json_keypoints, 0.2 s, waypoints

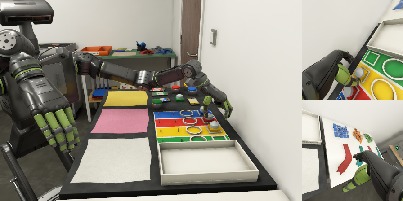R 527 -172 230, 0 0 -100, 100 0 0, 96, tips 15 -12 123, 21 106 124, 4 106 125, -13 107 122, -28 104 102. L 665 419 83, 6 2 -100, -97 -24 -7, 61, tips 15 -9 124, 24 -84 125, 7 -85 125, -10 -40 66, -21 -39 60. Base. Camera 978 -369 494, -60 70 -38, 77 64 -2
{"right": {"points": [527.8, -172.0, 350.1, 469.5, -172.0, 230.3, 585.5, -172.1, 230.0], "thumb": [14.9, -12.0, 123.1], "index": [21.1, 105.6, 124.2], "middle": [3.9, 106.3, 125.3], "ring": [-12.5, 106.7, 121.6], "little": [-28.1, 104.3, 102.2]}, "left": {"points": [658.0, 416.4, 203.0, 626.3, 409.6, 80.6, 704.3, 429.0, 85.8], "thumb": [14.9, -9.0, 124.5], "index": [23.9, -84.5, 125.1], "middle": [6.5, -84.7, 125.1], "ring": [-9.7, -39.9, 66.1], "little": [-21.1, -39.0, 59.5]}, "base": [0.0, 0.0, 0.000]}

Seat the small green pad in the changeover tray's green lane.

{"right": {"points": [527.7, -172.0, 350.0, 469.6, -172.0, 230.1, 585.6, -172.1, 230.0]}, "left": {"points": [658.2, 415.7, 209.0, 626.4, 408.8, 86.7, 704.2, 428.1, 91.8], "thumb": [15.2, -8.6, 124.5], "index": [23.9, -84.7, 125.1], "middle": [6.5, -85.4, 124.7], "ring": [-9.7, -40.1, 65.6], "little": [-21.3, -39.5, 59.2]}, "base": [-0.1, -0.1, 0.000]}
